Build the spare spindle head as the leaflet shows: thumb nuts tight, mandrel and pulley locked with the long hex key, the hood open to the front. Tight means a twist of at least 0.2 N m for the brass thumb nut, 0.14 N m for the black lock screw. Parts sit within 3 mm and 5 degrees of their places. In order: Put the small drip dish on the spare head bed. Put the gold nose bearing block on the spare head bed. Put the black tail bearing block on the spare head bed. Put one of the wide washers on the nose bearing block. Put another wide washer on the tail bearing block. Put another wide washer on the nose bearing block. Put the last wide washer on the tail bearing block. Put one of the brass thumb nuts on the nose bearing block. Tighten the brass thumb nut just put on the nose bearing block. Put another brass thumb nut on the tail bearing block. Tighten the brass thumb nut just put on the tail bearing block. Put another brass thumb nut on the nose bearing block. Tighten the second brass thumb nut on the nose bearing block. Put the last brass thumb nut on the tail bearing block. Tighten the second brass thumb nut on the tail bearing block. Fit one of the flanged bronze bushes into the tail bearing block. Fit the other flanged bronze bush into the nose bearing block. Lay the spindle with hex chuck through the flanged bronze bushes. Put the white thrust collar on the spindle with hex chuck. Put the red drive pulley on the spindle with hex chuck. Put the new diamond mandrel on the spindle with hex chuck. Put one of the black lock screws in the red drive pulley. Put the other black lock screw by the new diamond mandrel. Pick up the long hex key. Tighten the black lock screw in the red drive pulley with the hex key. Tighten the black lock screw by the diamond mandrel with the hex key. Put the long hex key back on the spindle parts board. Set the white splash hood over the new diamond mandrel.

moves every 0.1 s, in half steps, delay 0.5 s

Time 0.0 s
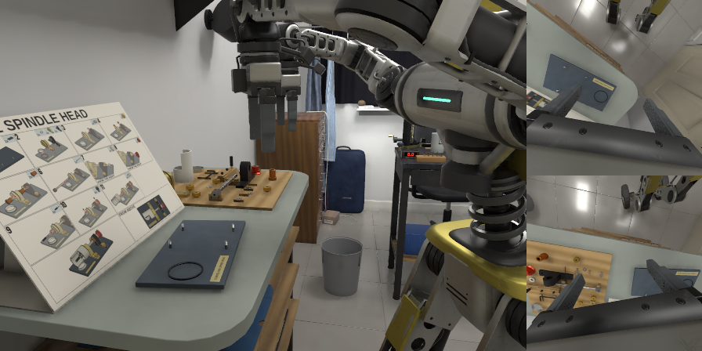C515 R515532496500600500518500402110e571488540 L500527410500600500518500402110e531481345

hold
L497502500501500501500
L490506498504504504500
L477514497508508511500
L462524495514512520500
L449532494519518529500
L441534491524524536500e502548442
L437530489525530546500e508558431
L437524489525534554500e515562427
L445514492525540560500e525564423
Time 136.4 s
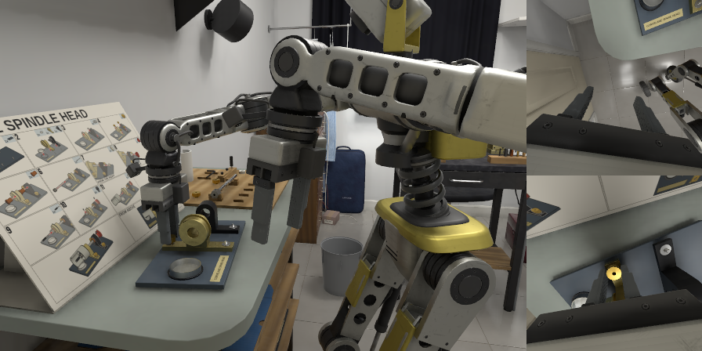C515 R450582436500600500529500596025e493523494 L505550370485599499559510580072e570510329

R500500500500532500500
R500500500500564500500
R500500500500580500500
R500500500500582500500
R500500500500582500500
R500500500500574500500
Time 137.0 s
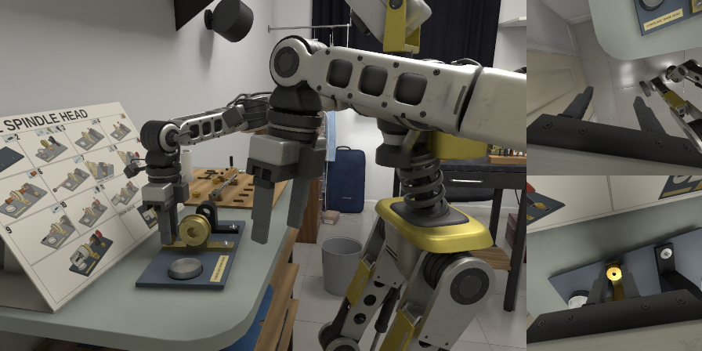C515 R450582436500600500519500598024e493523494 L505550370485599499559510580072e570510329

R499500501500550500500
hold
hold
hold
hold
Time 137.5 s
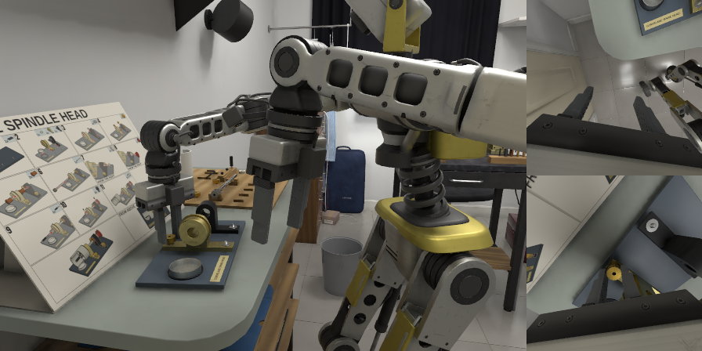C515 R450582436500600500574500567024e494524494 L505550370485599499559510580072e570510329

hold
R501502501
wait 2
R501502501500516500500
R501502501500530500500
R501502501500538500500
R501502501500536500500
R501502501499524499500
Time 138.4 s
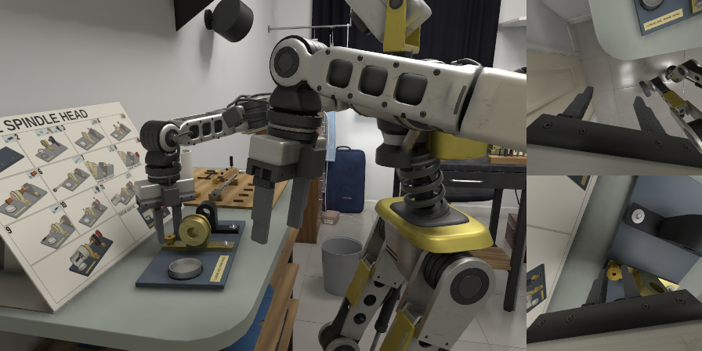C515 R450582436500600500587500550024e494524494 L505550370485599499559510580072e570510329

hold
hold
R501502501500520500500
R501502501500538500500
R501502501500548500500
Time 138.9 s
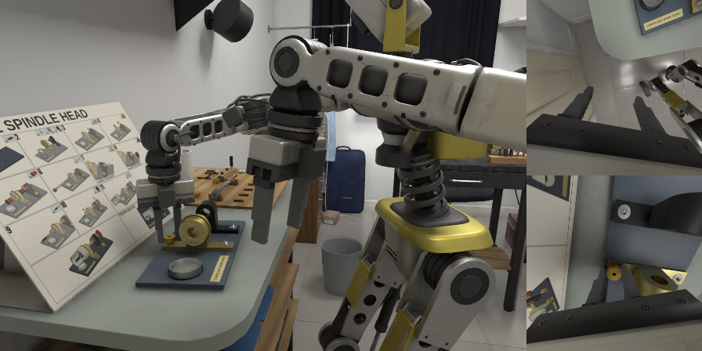C515 R450582436499600500596501529024e494524494 L505550370485599499559510580072e570510329

R500500500500494500500
hold
hold
hold
hold
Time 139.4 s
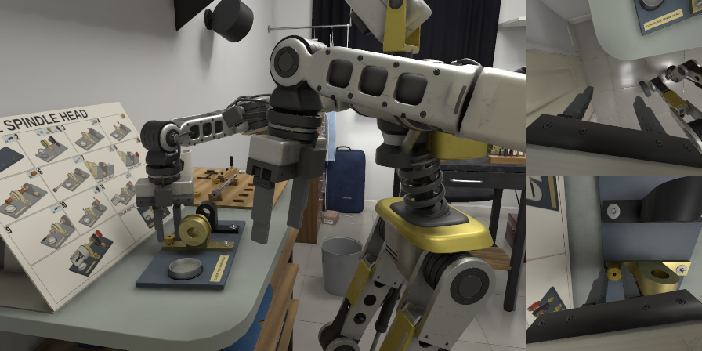C515 R450582437499600500600501510024e494524494 L505550370485599499559510580072e570510329

R501500499500498500510
R501500499500498500508
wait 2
R499496501
R499470501
R499442504500500500510
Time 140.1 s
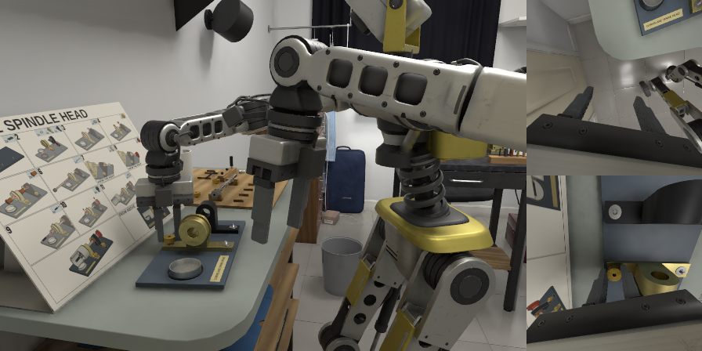C515 R450582437499600500599501516029e494524494 L505550370485599499559510580072e570510329

R502426528500504500500
R505430557500508500500
R506456589500514500500
R508486609500516500500
R508504618500518500500
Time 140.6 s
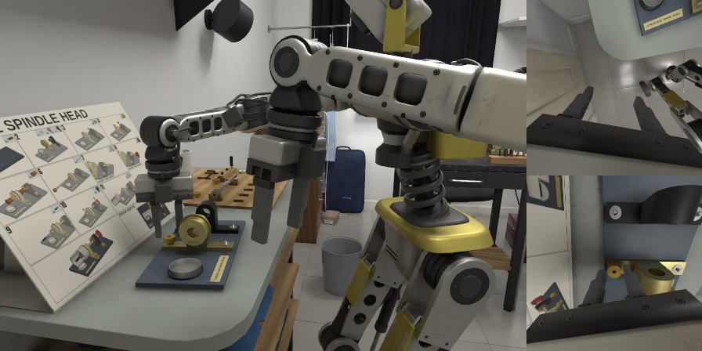C515 R450578437499600500599501516032e493523495 L505550370485599499559510580072e570510329

R510506619500518497500
R510506619500518497500
R510504619501516499500
R510506619501516499500
R508504618500518500500
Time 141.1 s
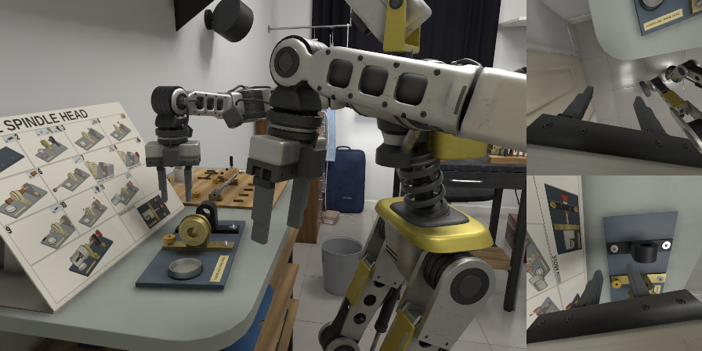C515 R451566454499600499600501508042e490519515 L505550370485599499559510580072e570510329

R507504619500518500500
R508504618501518499500
R508504618501518499500
R508506618501516499500
R510504619500516500500
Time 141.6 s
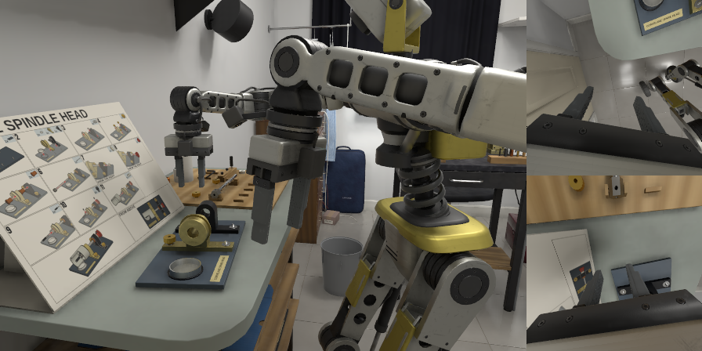C515 R454567489499600500599501490042e497522543 L505550370485599499559510580072e570510329

R510504619500518500500
R508504618500518500500
R508504618500518500500
R508506618501516499500
R507508610501516499500
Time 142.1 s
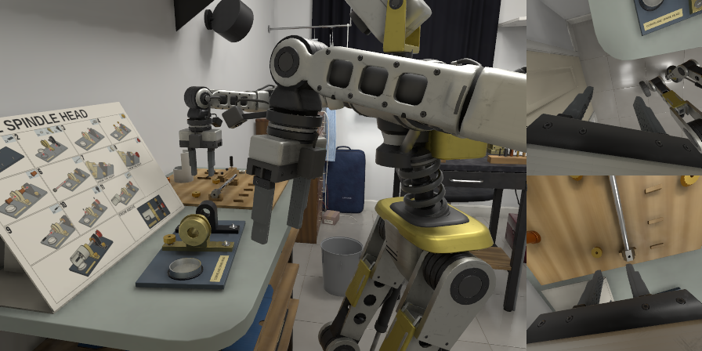C515 R456569520499600500597501474042e510521564 L505550370485599499559510580072e570510329

R504518579500512500500
R504526544500506500500
R501520518
hold
hold
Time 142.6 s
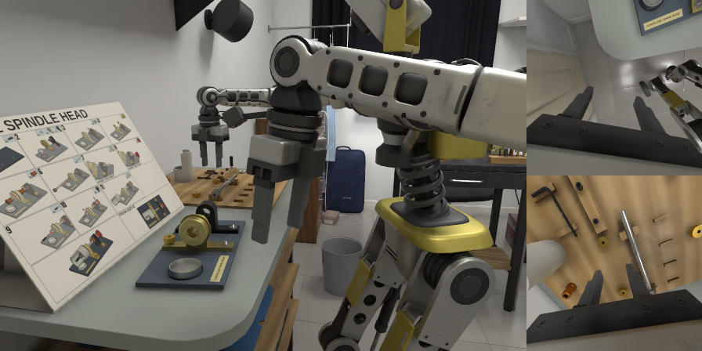C515 R458570549500600500592500460042e525518577 L505550370485599499559510580072e570510329

hold
hold
hold
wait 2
R500520497
R501540496
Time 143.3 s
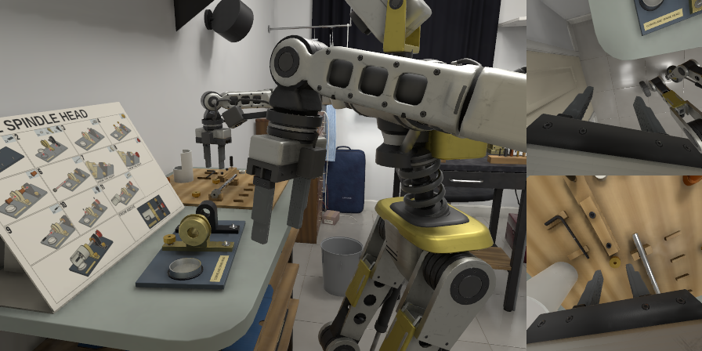C515 R459574561500600500589500455042e529518579 L505550370485599499559510580072e570510329

R503550497
R503548500
R500536500
R499524499
R500512500
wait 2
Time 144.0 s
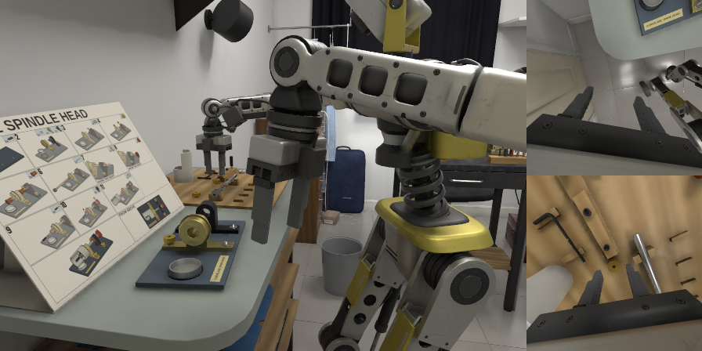C515 R459581560500600500589500455042e529520579 L505550370485599499559510580072e570510329

R500500500500502500475
hold
hold
hold
hold
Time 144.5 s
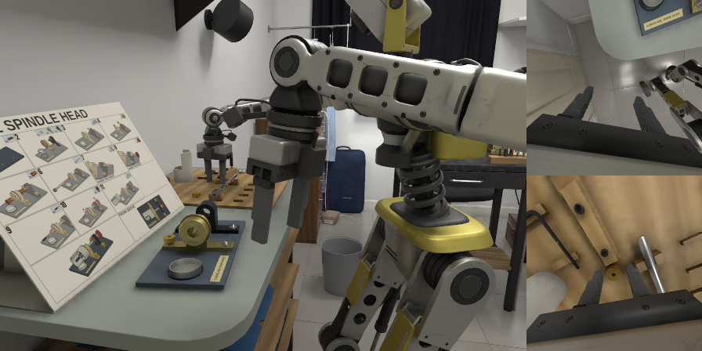C515 R459586560500600500589500455042e529522578 L505550370485599499559510580072e570510329

hold
R500500500500500500490
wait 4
R499468499500498500500
R500440492500492500500
R508440462500468500500
R515462432500442500500
R518482415500426500500
R520494411500422500500e482498490
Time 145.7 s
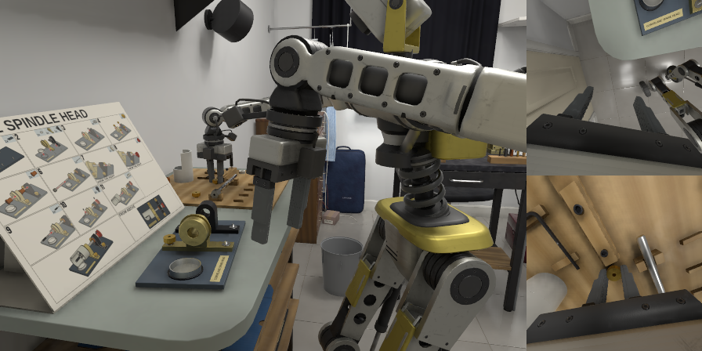C515 R459586560500600500589500454024e529522578 L505550370485599499559510580072e570510329

R520500411500422500500
R520500411500422500500
R521500413499424499500
R518500415499426499500
R517500422500430500500
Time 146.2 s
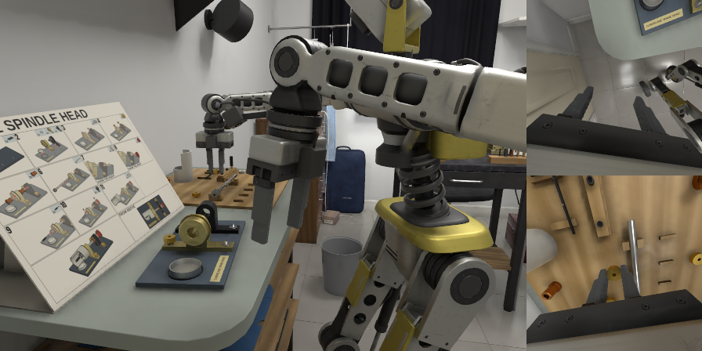C515 R462575548499600500599501490024e528520578 L505550370485599498559510580072e570510329

R517500425500434500500
R518498421500432500500
R518498415499426499500
R517500414499424499500
R518500415500428500500e458502454
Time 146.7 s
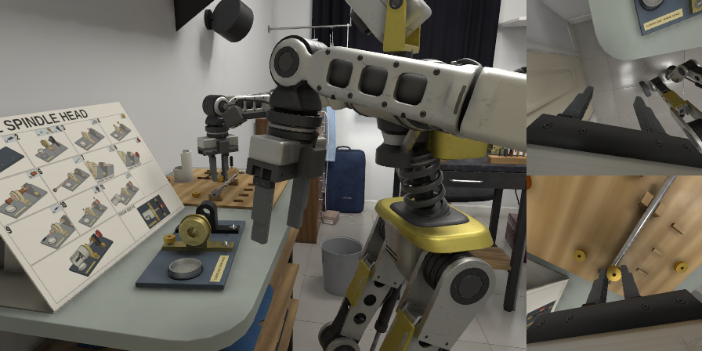C515 R467575525500600500582500558024e521521573 L505550370485599498559510580072e570510329

R518500421499432501500
R518498424499434501500
R518500421500430500500
R517500414500424500500
R518500410500422500500
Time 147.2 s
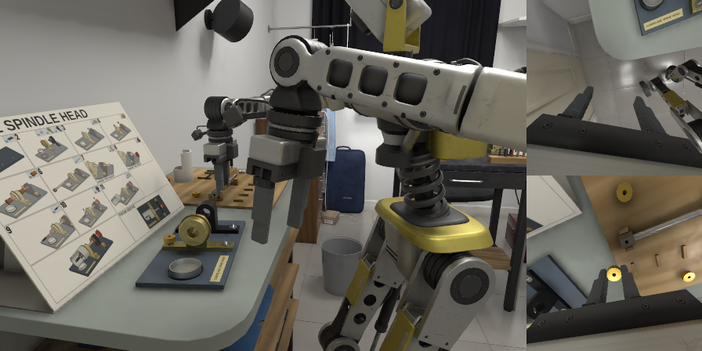C515 R472575503501600500529500596024e511524564 L505550370485599498559510580072e570510329

R520500411499422499500
R520500411500422500500
R518500415500426500500
R515512435500442500500
R509526461497464500500
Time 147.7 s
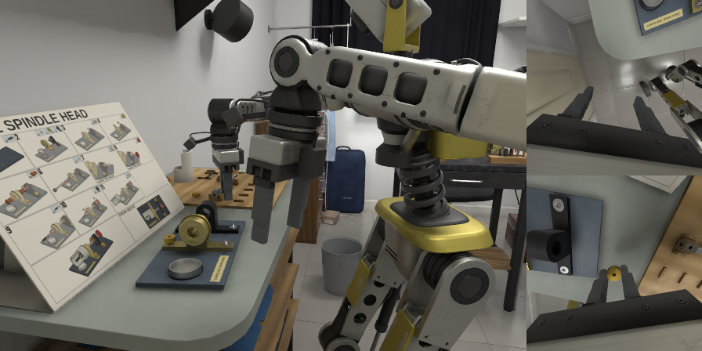C515 R476575484500600500471500596024e500525549 L505550370485599498559510580072e570510329

R505520482497484500500
hold
R500500500
R500500500500500500500
hold
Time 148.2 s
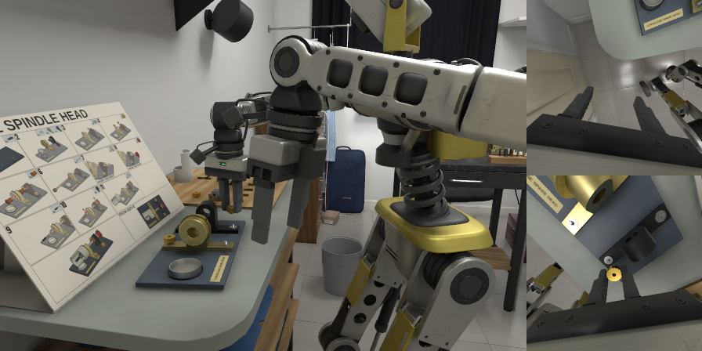C515 R481575460501600501416500554024e493525530 L505550370485599498559510580072e570510329

R500500500
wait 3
R499502501
R499506501
R499510501501498501500
R500508500
R499506499500500500500
R499504499
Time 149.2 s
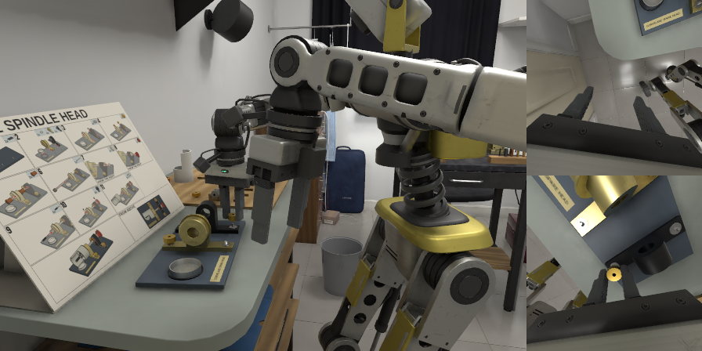C515 R482579457501600500410501544024e493527528 L505550370485599499559510580072e570510329

R500504500
hold
R500504500
R500504500
R500504500
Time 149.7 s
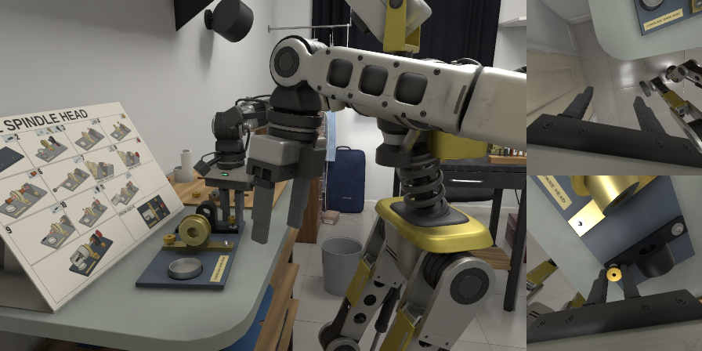C515 R482580457500600500410500544024e493527528 L505550370485599499559510580072e570510329

hold
R500502500
hold
hold
R500502500500546500500
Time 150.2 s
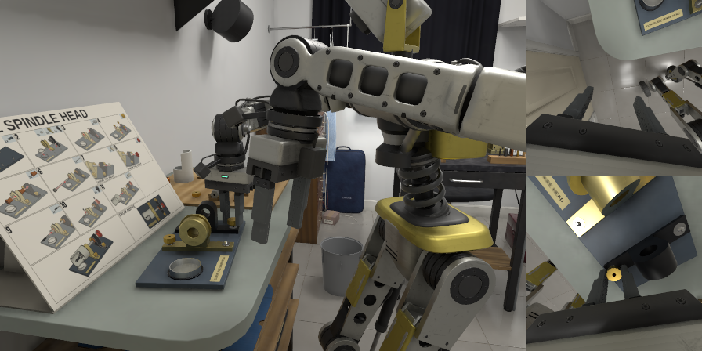C515 R482582457500600500410500544024e493528528 L505550370485599499559510580072e570510329

R500502500500592500500
R500502500500612500500
R500502500500614500500
R500502500500614500500
R500502500500614500500
R500502500500614500500
R500502500500614500500
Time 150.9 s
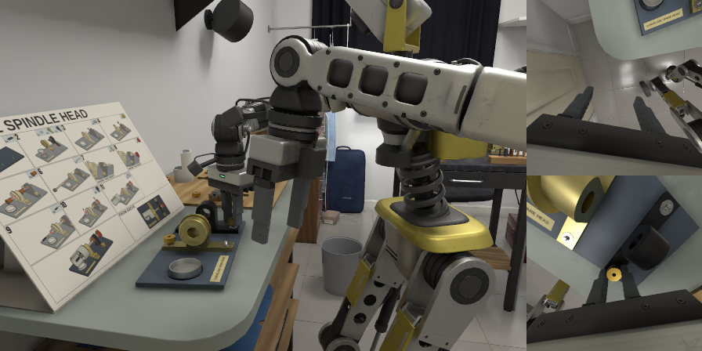C515 R482582457500600500429500570024e494529528 L505550370485599499559510580072e570510329

R500502500500614500500
R499502501500614500500
R499502501501614501500
R499502501501606501500
R499502501500566500500
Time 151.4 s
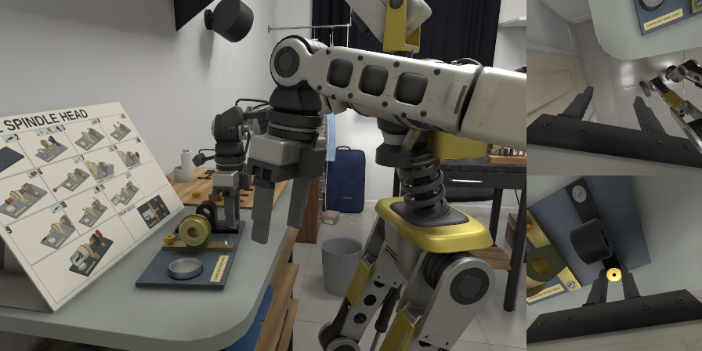C515 R482582457500600500524500597024e495534528 L505550370485599499559510580072e570510329

R499502501500526500500
hold
hold
R500502500500450500510
R500502500500402500505
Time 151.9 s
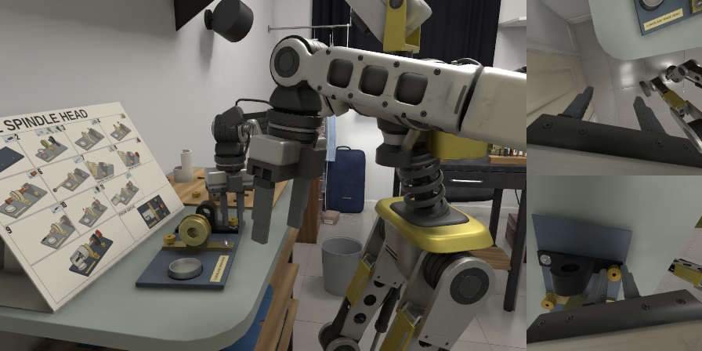C515 R482582457500600500597500524024e497539526 L505550370485599499559510580072e570510329

R500502500500382500500
R500498500500382500500
R500498500500382500500
R500500500500382500500
R500500500500382500500
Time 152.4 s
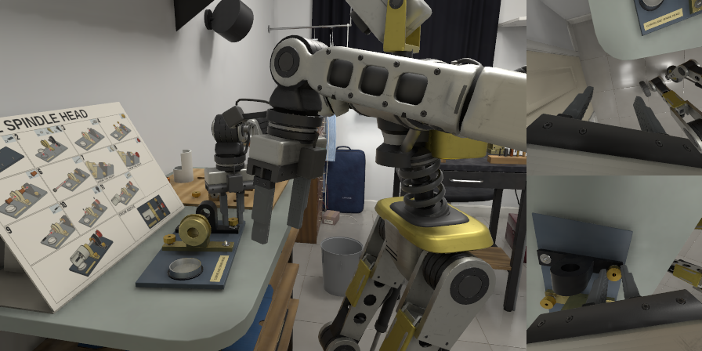C515 R482582457500600500595500531024e497539526 L505550370485599499559510580072e570510329

R499500501500382500500
R500500500500382500500
R500500500500382500500
R501500499499380499500
R500500500500380500500
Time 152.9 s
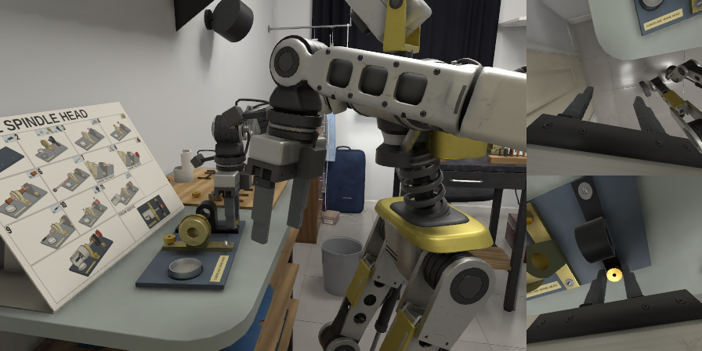C515 R482582457500600500517500599029e495533527 L505550370485599499559510580072e570510329

R500500500500382500500
R500500500501382499500
R499498501501382499500
R500500500500382500500
R500500500499382499500
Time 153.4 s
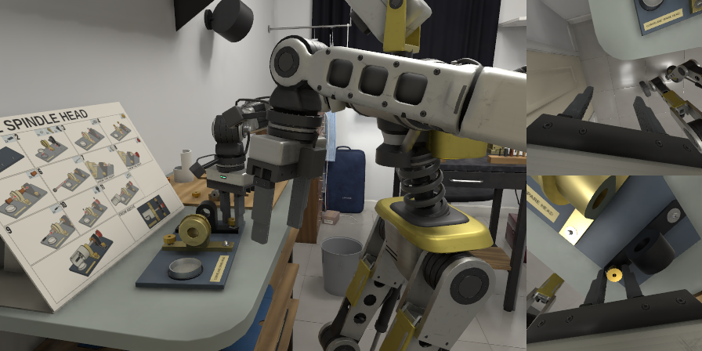C515 R482582457500600500414500552029e493529528 L505550370485599499559510580072e570510329

R500500500500382500500
R500500500500382500500
R500500500500382500500
R500500500501382499500
R500500500501382499500
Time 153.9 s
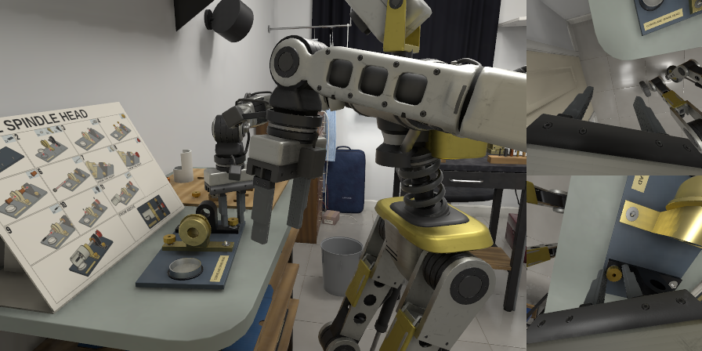C515 R482582457500600501414500449029e492525528 L505550370485599499559510580072e570510329

R500500500500380500500
R500500500500380500500
R500500500500382500500
R500500500500390500500
R500500500501430499500
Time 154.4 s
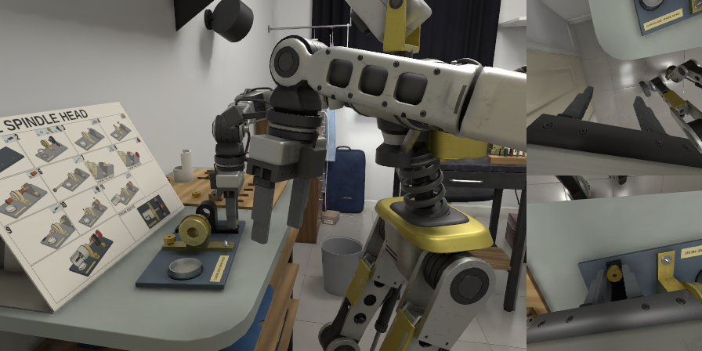C515 R482582457500600501494501400029e492521528 L505550370485599499559510580072e570510329

R500500500501482499488
R500500500500544500500
R500500500499592501500
R500500500500616500500
R500500500500620500500
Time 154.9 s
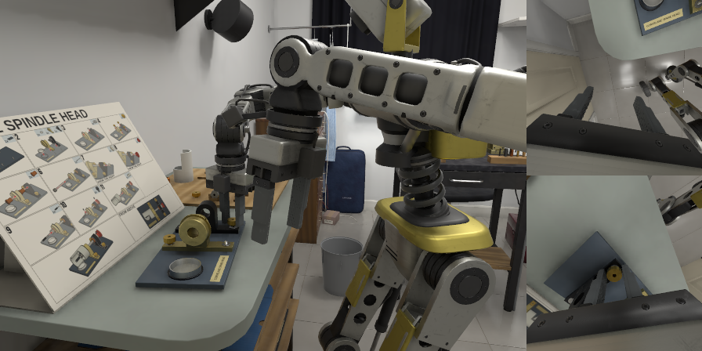C515 R482582457499600500585501447029e491519528 L505550370485599499559510580072e570510329

R500500500500620500490
R500500500500620500500
R500500500501620501500
R500500500500620500500
R500500500500620500500
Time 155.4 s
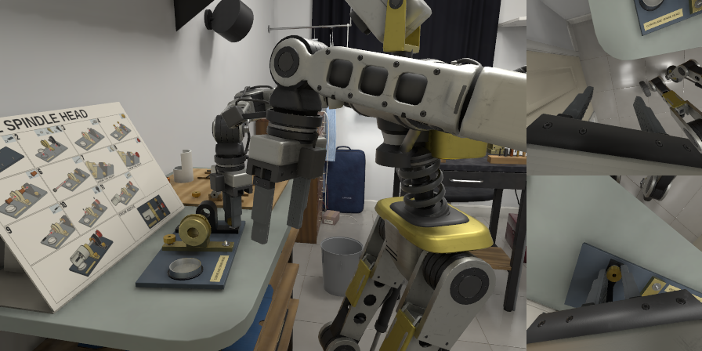C515 R482582457500600501544501410024e492520528 L505550370485599499559510580072e570510329

R500500500501620501500
R500500500501620501500
R500500500500618500500
R500498500500618500500
R500498500501620501500
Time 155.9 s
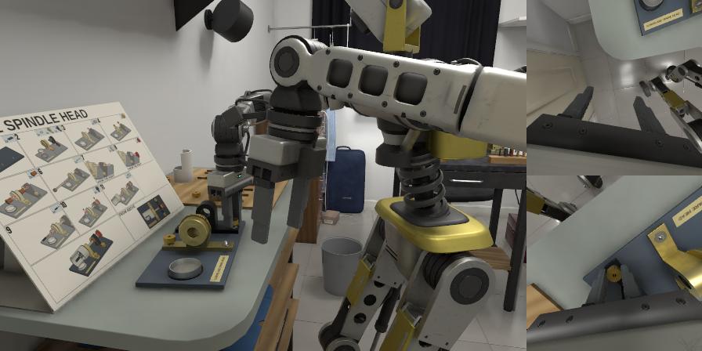C515 R482582457500600500440501420024e492523528 L505550370485599499559510580072e570510329

R500498500501620501500
R500498500500620500500
R500498500500620503500
R500498500501620501500
R500498500500620500500
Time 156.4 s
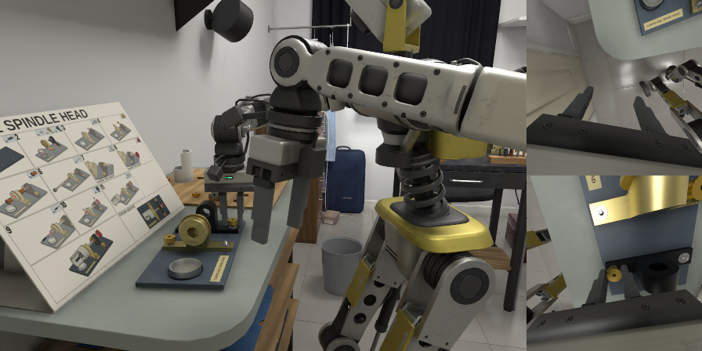C515 R482582457501600500400501505024e493527528 L505550370485599499559510580072e570510329

R500498500500620500500
R500498500500620500500
R500498500500620500500
R500498500500618500500
R500498500500618500500
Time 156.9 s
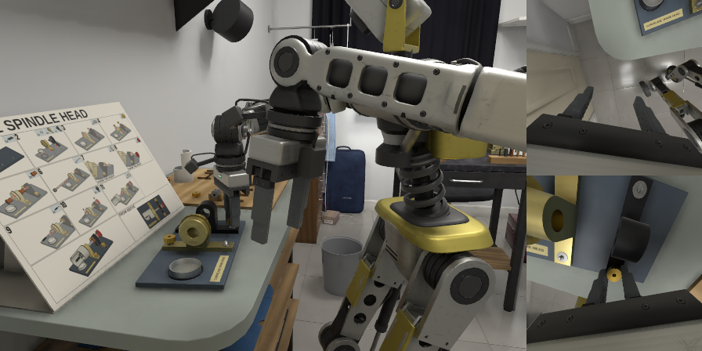C515 R482582457500600500470500595024e494531528 L505550370485599499559510580072e570510329

R500498500501620501500
R500498500500612500500
R500498500500572500500
hold
hold
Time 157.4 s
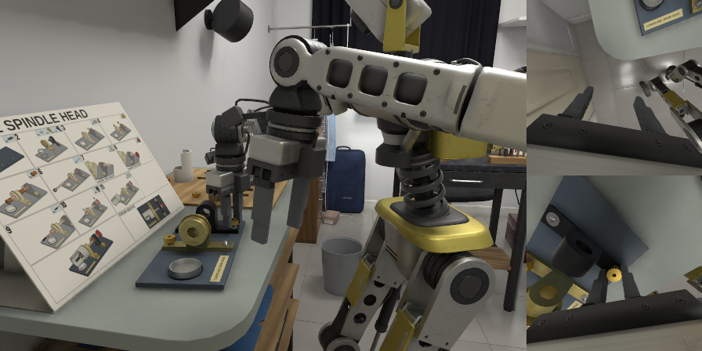C515 R482582457500600500570500571024e496536527 L505550370485599499559510580072e570510329

hold
hold
hold
R500496500
hold
